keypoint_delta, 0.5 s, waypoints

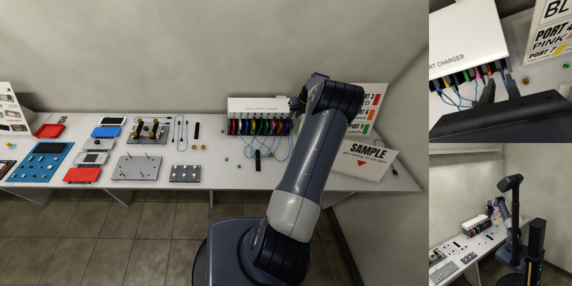R 414 596 645, 1 98 21, 100 0 -2, 26. Base. Head 0 52. Camera 1541, 0 79 61, 100 0 0

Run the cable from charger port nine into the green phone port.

R493494482508506500540498472 B500500500 E499499
